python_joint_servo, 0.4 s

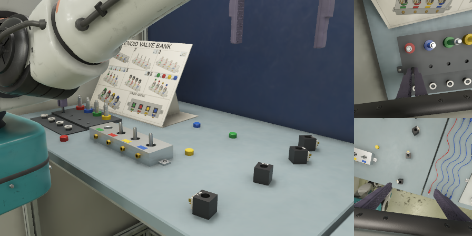R joints 163 63 -132 92 -61 115 -156, 360 -419 309, 0 0 -100, 0 -100 0, 128. L joints 109 54 -120 71 105 -80 4, 531 437 36, 0 0 -100, -15 -99 0, 9. Torso joints 356. Base. Camera -188 -635 339, 77 58 -28, 60 -80 1
right.servo_j([2.840, 1.103, -2.300, 1.602, -1.057, 2.009, -2.726])
right.gripper.move(0.128)
left.servo_j([1.900, 0.943, -2.102, 1.238, 1.839, -1.396, 0.068])
left.gripper.move(0.009)
torso.move(0.356)
base.move(0.000, 0.000, 0.000)

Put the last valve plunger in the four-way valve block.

right.servo_j([2.840, 1.102, -2.300, 1.601, -1.057, 2.010, -2.727])
left.servo_j([2.007, 0.930, -2.103, 1.321, 1.861, -1.473, 0.156])
left.gripper.move(0.000)
